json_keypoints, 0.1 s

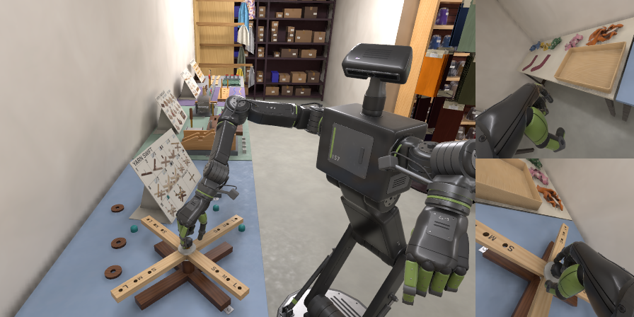R 614 -106 143, 1 1 -100, 97 25 2, 24, tips 15 24 124, 15 81 126, 6 43 74, -10 40 66, -21 39 59. L 442 438 373, 0 -1 -100, -90 -43 0, 38, tips 15 -11 114, 15 -83 115, 6 -43 74, -10 -40 66, -21 -39 59. Base. Camera 880 615 772, -46 -79 -42, -87 50 1
{"right": {"points": [612.0, -107.0, 262.8, 592.6, -111.7, 142.4, 634.9, -100.6, 143.1], "thumb": [15.1, 23.6, 124.0], "index": [15.0, 81.5, 125.8], "middle": [6.4, 43.2, 74.3], "ring": [-10.1, 40.3, 65.6], "little": [-21.3, 39.0, 59.2]}, "left": {"points": [441.9, 438.6, 493.0, 416.0, 425.5, 373.1, 467.8, 450.3, 373.0], "thumb": [15.0, -10.7, 113.9], "index": [14.9, -83.1, 115.0], "middle": [6.1, -43.4, 73.9], "ring": [-9.9, -40.4, 66.0], "little": [-21.2, -39.3, 59.5]}, "base": [0.0, 0.0, 0.000]}

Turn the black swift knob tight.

{"right": {"points": [619.3, -121.2, 262.0, 598.2, -126.1, 141.9, 641.2, -114.7, 142.1], "thumb": [14.2, 19.8, 124.0], "index": [15.2, 74.2, 125.2], "middle": [6.3, 43.2, 73.9], "ring": [-10.1, 40.4, 65.2], "little": [-21.4, 39.2, 59.0]}, "left": {"points": [441.2, 438.9, 493.2, 415.1, 425.8, 373.2, 467.4, 450.9, 373.2], "thumb": [14.7, -10.9, 113.9], "index": [14.9, -83.0, 115.5], "middle": [6.1, -43.3, 73.3], "ring": [-9.9, -39.6, 66.2], "little": [-21.0, -39.4, 59.5]}, "base": [0.0, 0.0, 0.001]}
